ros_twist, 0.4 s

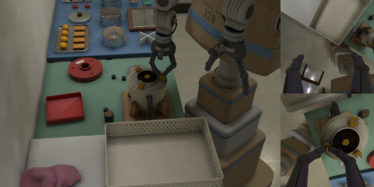R 283 -113 186, 0 0 -100, 61 -79 0, 10, tips 0 -13 146, 0 13 146. L 331 223 381, 0 0 -100, 0 -100 0, 126, tips 0 75 146, 0 -74 147. Base. Camera 1102 774 1103, -47 -59 -65, -78 63 0

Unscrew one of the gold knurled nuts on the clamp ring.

right_twist: {linear: {x: 0.001, y: -0.001, z: 0.003}, angular: {x: 0.00, y: 0.00, z: 2.16}}
right_gripper: {position: 0.019}
right_thumb: {thumb_x: 0.000, thumb_y: 0.000, thumb_z: 0.000}
right_index: {index_x: 0.000, index_y: 0.003, index_z: 0.000}
left_twist: {linear: {x: 0.000, y: 0.000, z: 0.000}, angular: {x: 0.00, y: 0.00, z: 0.00}}
left_gripper: {position: 0.126}
left_thumb: {thumb_x: 0.000, thumb_y: 0.000, thumb_z: 0.000}
left_index: {index_x: 0.000, index_y: 0.000, index_z: 0.000}
cmd_vel: {linear: {x: 0.000, y: 0.000}, angular: {z: 0.000}}
